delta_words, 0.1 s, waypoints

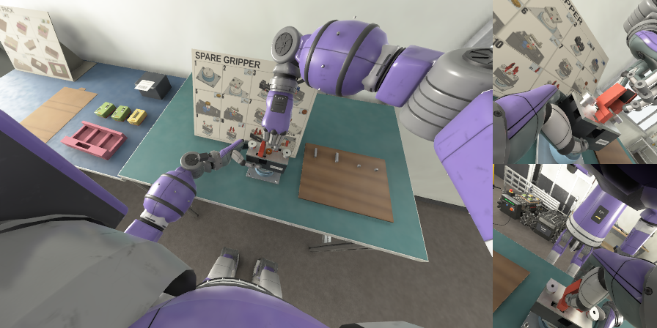R 86 386 280, 2 100 -8, -28 -7 -96, 7, tips 15 30 124, 15 61 126, 6 44 66, -10 42 59. L 48 483 293, 94 19 -29, -29 0 -96, 50, tips 16 -14 124, 22 -79 126, 4 -79 125, -12 -79 121. Base. Head 15 61. Camera 1403, 0 87 48, 100 0 0

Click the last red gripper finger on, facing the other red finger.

R down 6 tipaway 0 close 7t500505499i501494498m500500500r500500500 L down 1 near 1 tipaway 0 close 14t500463490i499522495m499511497r500505500 B500500500 E500499
